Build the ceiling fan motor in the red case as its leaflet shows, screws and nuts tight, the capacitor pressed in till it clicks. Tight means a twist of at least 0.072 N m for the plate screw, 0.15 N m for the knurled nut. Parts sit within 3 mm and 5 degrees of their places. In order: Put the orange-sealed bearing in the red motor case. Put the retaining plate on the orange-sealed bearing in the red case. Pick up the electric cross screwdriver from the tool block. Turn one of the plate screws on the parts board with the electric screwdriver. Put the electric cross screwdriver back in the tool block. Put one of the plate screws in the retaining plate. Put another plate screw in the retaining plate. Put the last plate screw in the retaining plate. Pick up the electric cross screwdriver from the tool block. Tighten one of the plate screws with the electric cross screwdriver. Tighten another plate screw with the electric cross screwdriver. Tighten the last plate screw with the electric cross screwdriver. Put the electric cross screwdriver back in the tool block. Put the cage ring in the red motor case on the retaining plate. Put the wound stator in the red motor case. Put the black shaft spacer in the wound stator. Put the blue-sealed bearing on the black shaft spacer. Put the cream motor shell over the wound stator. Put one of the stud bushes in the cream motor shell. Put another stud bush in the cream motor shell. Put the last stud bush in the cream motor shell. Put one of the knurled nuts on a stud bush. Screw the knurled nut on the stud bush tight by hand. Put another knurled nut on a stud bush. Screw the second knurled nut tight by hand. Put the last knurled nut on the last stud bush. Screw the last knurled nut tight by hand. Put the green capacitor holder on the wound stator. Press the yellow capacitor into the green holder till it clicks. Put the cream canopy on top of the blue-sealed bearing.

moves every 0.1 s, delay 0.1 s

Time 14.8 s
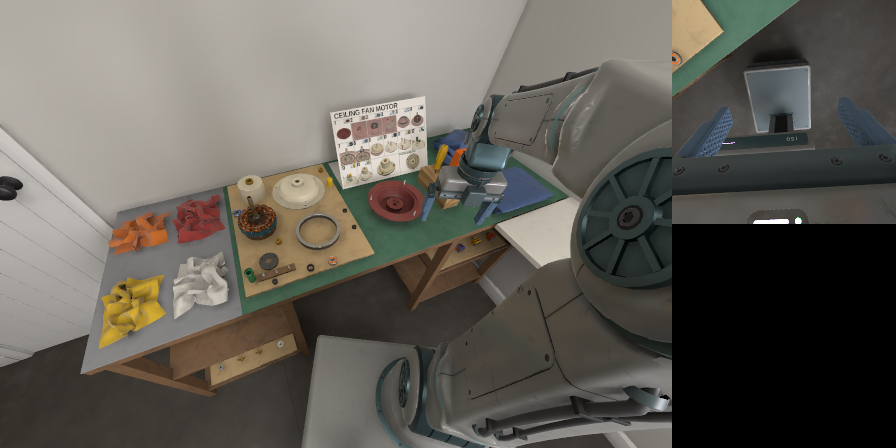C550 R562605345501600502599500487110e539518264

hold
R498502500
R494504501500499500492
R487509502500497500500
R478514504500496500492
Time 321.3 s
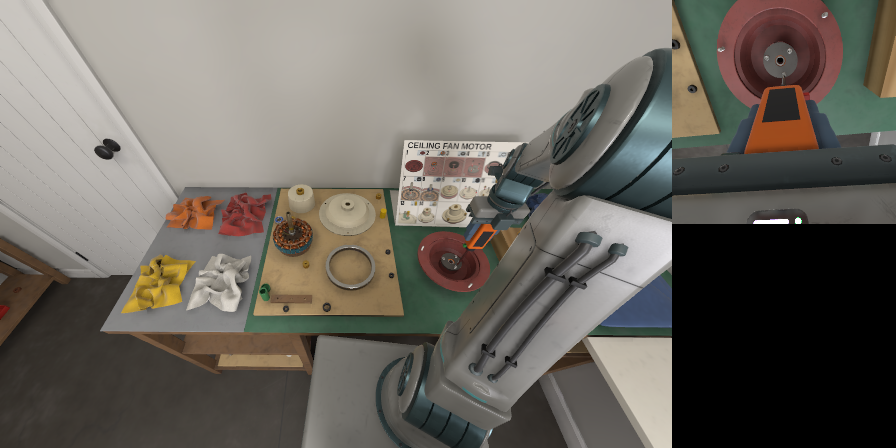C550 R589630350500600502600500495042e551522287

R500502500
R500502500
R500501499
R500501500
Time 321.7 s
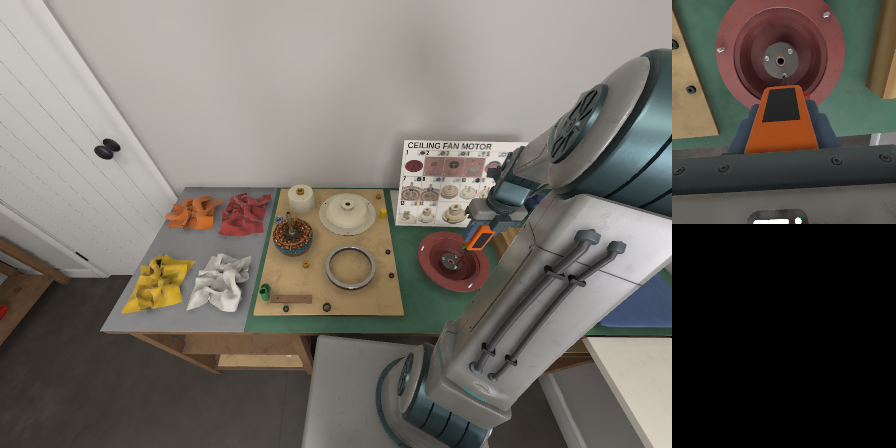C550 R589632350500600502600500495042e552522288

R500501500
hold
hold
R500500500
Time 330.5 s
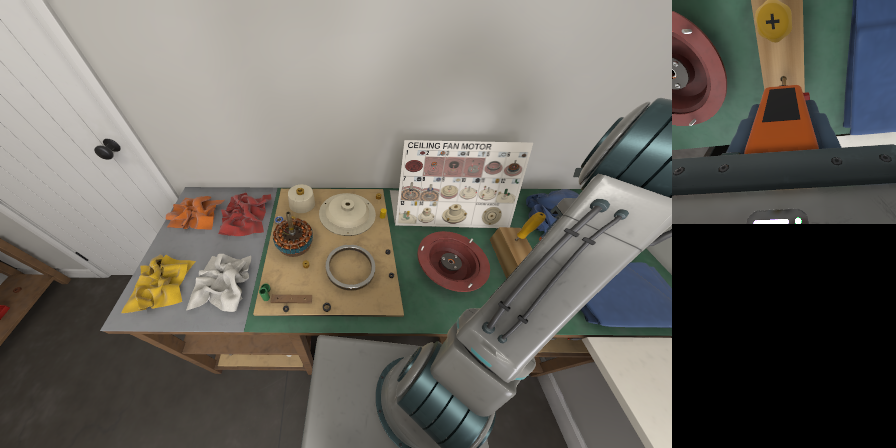C550 R642632349500600502600500494042e577536301

R501519501
R500514500
R499508500
R499503500
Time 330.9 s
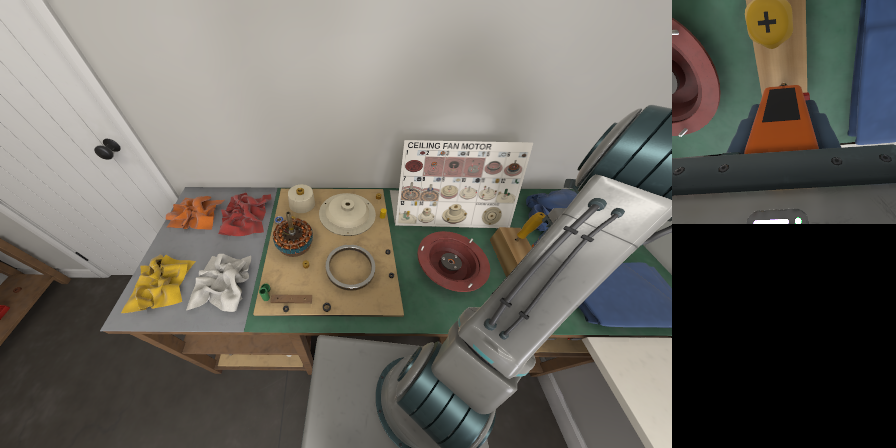C550 R642640349500600501600500494042e580538304

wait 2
R500499500
hold
R500500500
R500501500
R500502500
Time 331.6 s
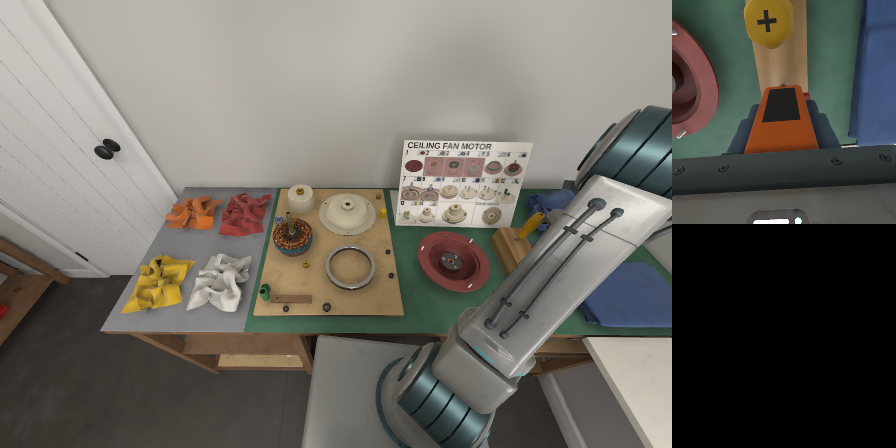C550 R642641349500600501600500494042e580539304

hold
R500501500
hold
R500501501
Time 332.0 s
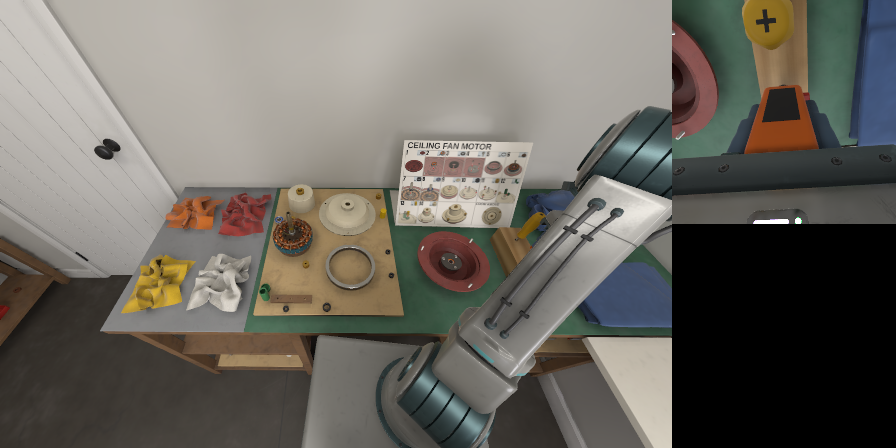C550 R642642349500600501600500494042e580539304

R499501501
R500499500
hold
R500499500
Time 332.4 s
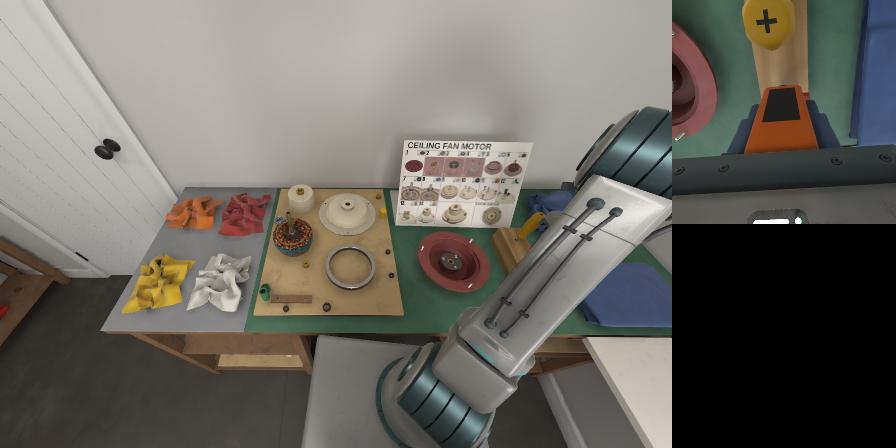C550 R642642349501600501600499494042e580539304

hold
hold
hold
R500500500500500500515
R499500500500500500514
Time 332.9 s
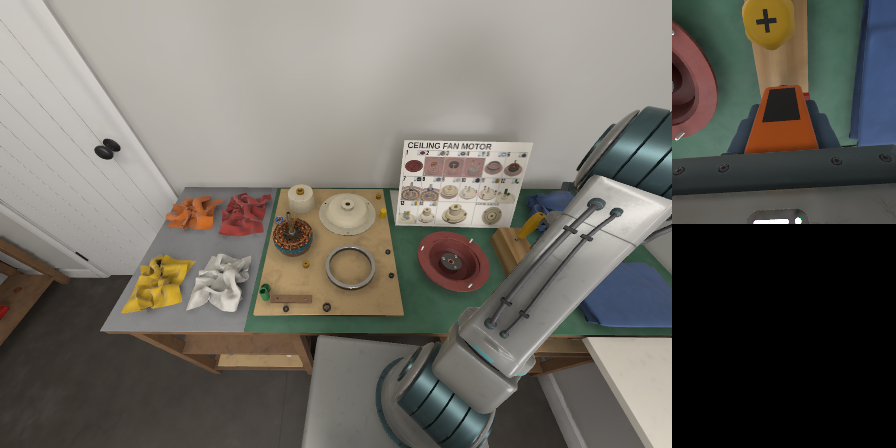C550 R642642349501600501600500494047e580539304

hold
hold
R500500500
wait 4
R500495500
R500488500
